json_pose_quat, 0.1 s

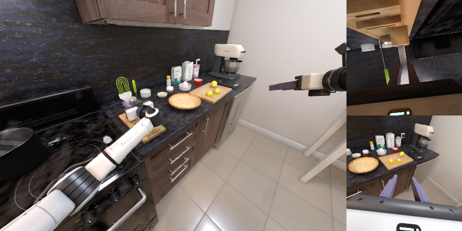R 601 -528 239, 88 -4 -47, -4 -100 0, 50. L 741 188 123, 78 62 -14, -62 78 0, 19. Base. Head -6 35. Camera 158 -9 432, 82 -8 -57, -10 -99 0
{"right": {"position": [0.601, -0.528, 0.239], "rotation": [0.011, 0.858, -0.019, 0.513], "gripper": 0.050}, "left": {"position": [0.741, 0.188, 0.123], "rotation": [0.621, -0.248, 0.711, 0.216], "gripper": 0.019}, "base": [0.000, 0.000, 0.000], "head": [-0.101, 0.610]}

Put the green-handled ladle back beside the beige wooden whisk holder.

{"left": {"position": [0.741, 0.189, 0.119], "gripper": 0.000}}
